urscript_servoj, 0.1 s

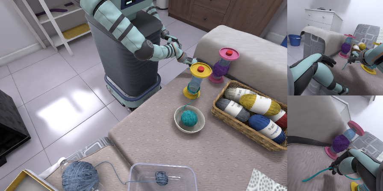R joints 73 -3 -101 67 9 -72 130, 444 196 34, 27 21 -94, 87 38 33, 0, tips 12 44 102, 19 37 104, 3 36 105. L joints -40 15 -18 117 42 20 24, 253 212 87, 66 -56 -50, -65 -76 0, 68, tips 13 1 105, 18 -80 105, 3 -80 105. Torso joints 83. Camera 735 -471 677, -46 37 -81, 67 74 -4
servoj([1.2700, -0.0444, -1.7583, 1.1667, 0.1558, -1.2645, 2.2633]) # right
rq_move(255) # right
set_thumb([0.012, 0.044, 0.102]) # right
set_index([0.019, 0.037, 0.104]) # right
set_middle([0.003, 0.036, 0.105]) # right
servoj([-0.7012, 0.2540, -0.3133, 2.0465, 0.7321, 0.3430, 0.4268]) # left
rq_move(40) # left
set_thumb([0.013, 0.001, 0.105]) # left
set_index([0.018, -0.080, 0.105]) # left
set_middle([0.003, -0.080, 0.105]) # left
set_torso([0.083])

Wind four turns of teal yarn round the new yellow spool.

rq_move(213) # right
set_thumb([0.013, 0.019, 0.105]) # right
set_index([0.019, 0.059, 0.106]) # right
set_middle([0.002, 0.060, 0.106]) # right
rq_move(39) # left
set_index([0.018, -0.080, 0.106]) # left
